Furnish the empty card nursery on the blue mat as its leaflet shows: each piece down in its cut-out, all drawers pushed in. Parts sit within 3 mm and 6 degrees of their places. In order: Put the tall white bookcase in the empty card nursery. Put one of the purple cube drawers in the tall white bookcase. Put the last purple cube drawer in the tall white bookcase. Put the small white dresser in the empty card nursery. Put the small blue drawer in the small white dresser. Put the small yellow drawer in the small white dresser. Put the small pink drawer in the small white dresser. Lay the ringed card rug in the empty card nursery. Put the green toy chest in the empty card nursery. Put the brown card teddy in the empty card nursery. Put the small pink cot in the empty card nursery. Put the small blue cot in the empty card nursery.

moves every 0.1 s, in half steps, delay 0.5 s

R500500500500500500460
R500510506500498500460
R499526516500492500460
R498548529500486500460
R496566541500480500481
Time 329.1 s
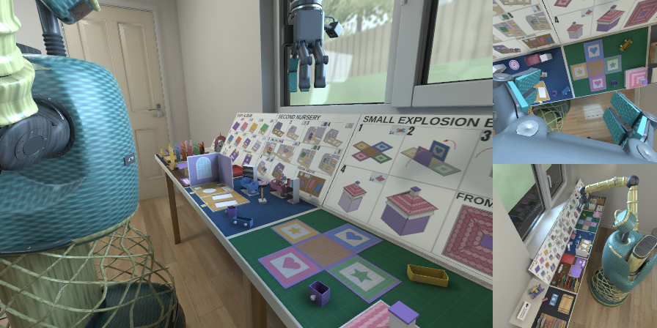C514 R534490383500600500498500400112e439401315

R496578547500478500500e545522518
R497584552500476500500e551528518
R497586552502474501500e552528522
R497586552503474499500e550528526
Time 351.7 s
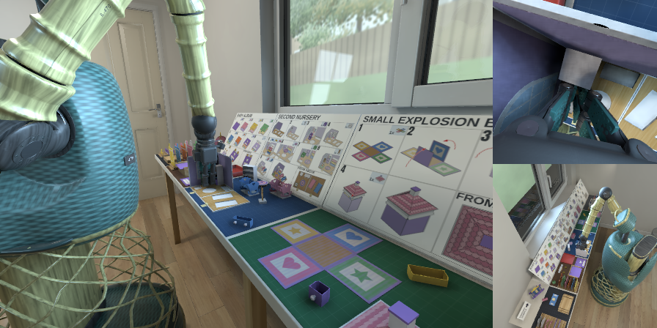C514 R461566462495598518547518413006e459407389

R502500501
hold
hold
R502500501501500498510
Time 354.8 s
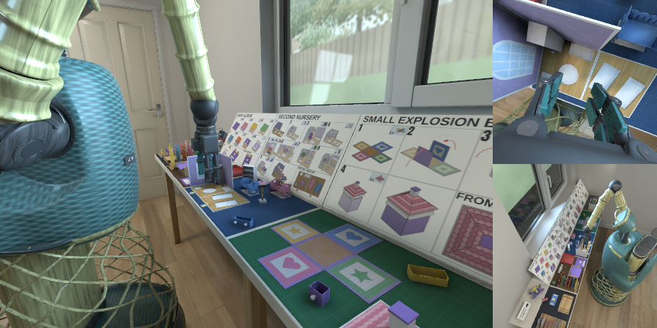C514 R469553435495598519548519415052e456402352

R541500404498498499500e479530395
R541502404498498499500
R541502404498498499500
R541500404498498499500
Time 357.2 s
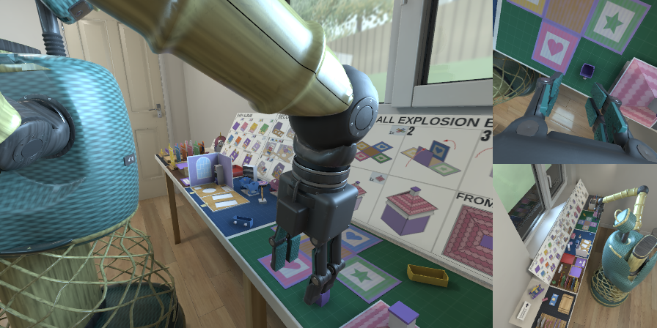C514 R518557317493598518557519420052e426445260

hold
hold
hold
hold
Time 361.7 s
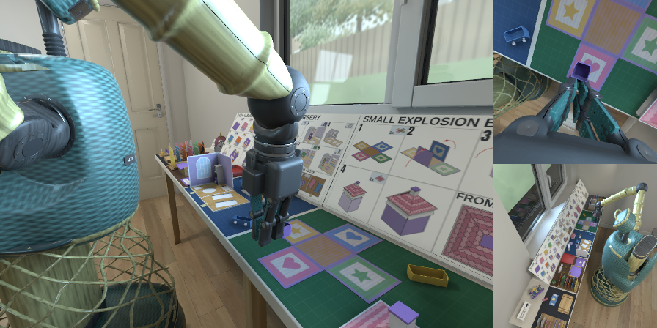C514 R504552348494598516554517418006e430433270

R452498602502504501500e538462572
R453498600e538462579
R455500601502502501500e538464585
R455500601502502501500e536466591
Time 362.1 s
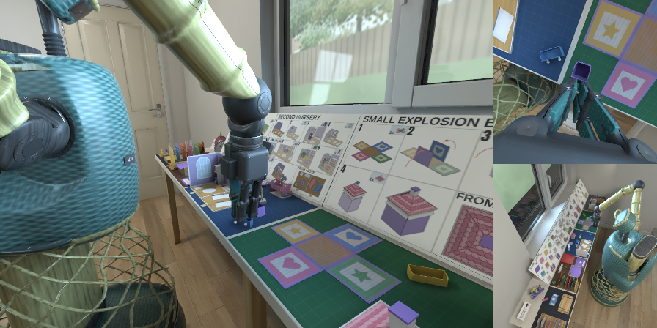C514 R495552367494598516553517417006e437423283

R452498602502504501500e533466596
R452498602e529468601
R455500601502502501500e526470604
R455500601502502501500e522474607
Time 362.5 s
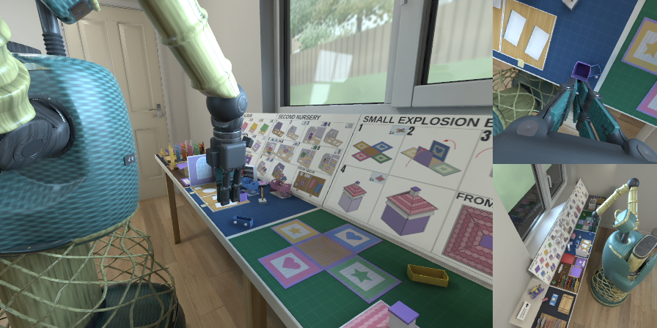C514 R484552392494598517552517416006e446414301

R455500601502502501500e515476609
R454500603502504501500e511478610
R454498603
R454498603502502501500
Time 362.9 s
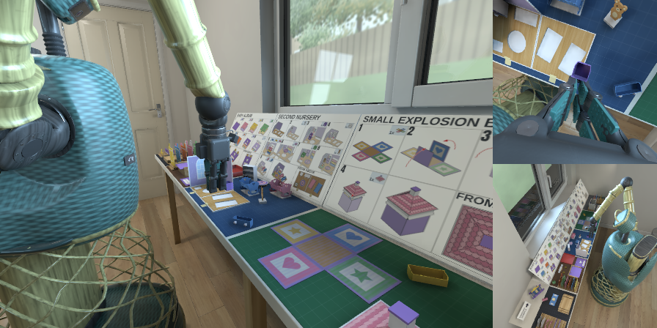C514 R475551411495598517550517415006e451406325

R457502601502502501500
R461514594
R469526584504502501500e503508602
R485530562e510514575
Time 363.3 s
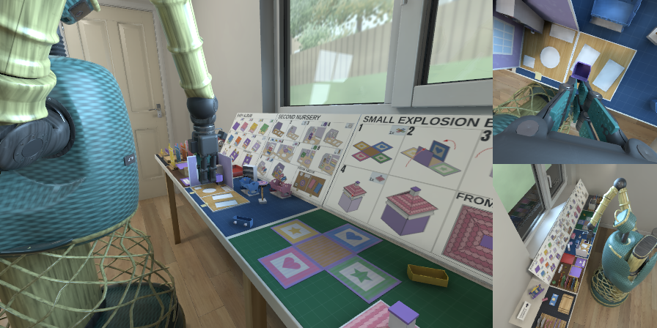C514 R463551436495599517548517414006e453400350

R500526538e515516549
R505516523e512512525
R504510514e507508515
Re504504508
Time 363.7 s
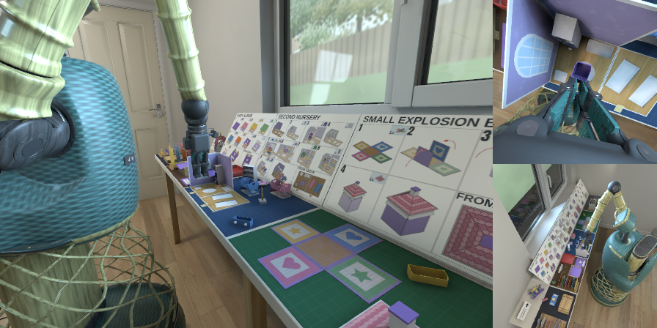C514 R456554453495598517547517413006e452399375

hold
hold
hold
hold
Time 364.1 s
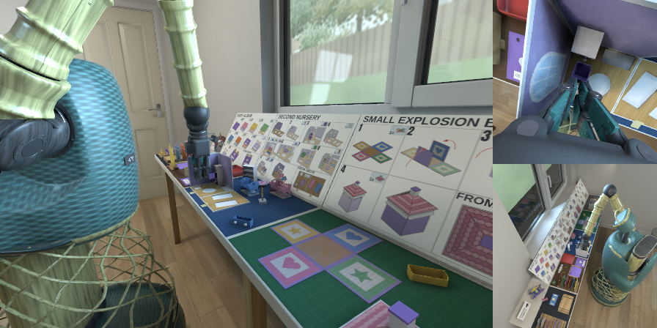C514 R456558459495598518547518413006e454401383

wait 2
R501502503
R503504503
R505504504
R507502504
R507500504
R507500504
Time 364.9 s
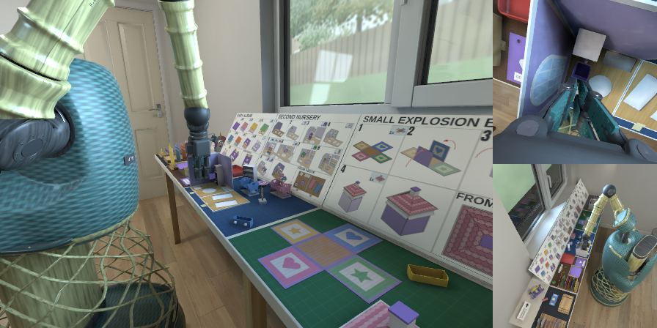C514 R456558459495598518547518413006e454401383

R509500505
R509500505
R509500505
R509500505
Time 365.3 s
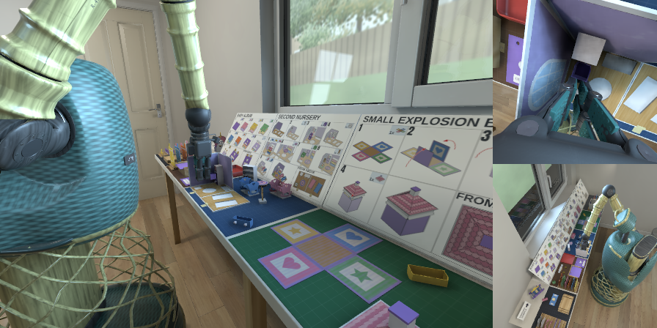C514 R457559460495598518547518413006e455402384

R509500505e506506496
R509500505e506506496
R509498505e505504498
R509498505e504502499
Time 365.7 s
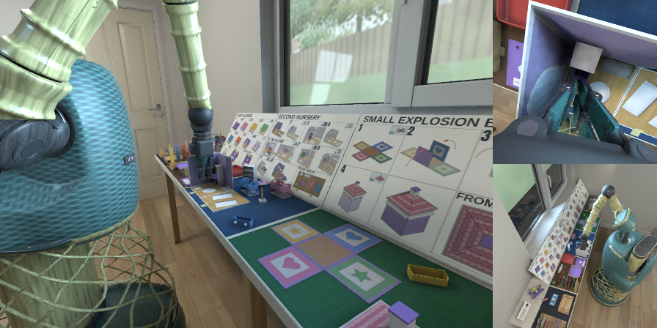C514 R459559461495598518547518413006e457403383

R509500505e504504499
R508500503e504504499
R506500502e503502499
hold
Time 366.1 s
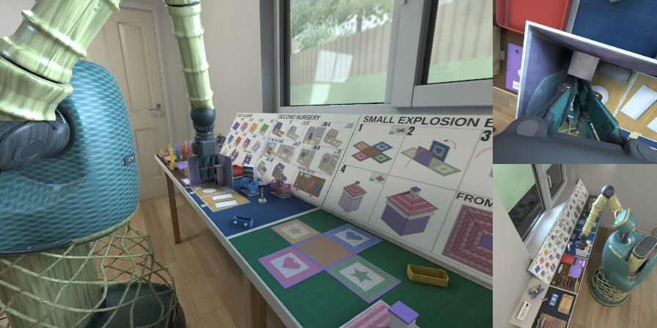C514 R461559463495598518547518413006e458405383

hold
hold
R498500499500500500510
hold
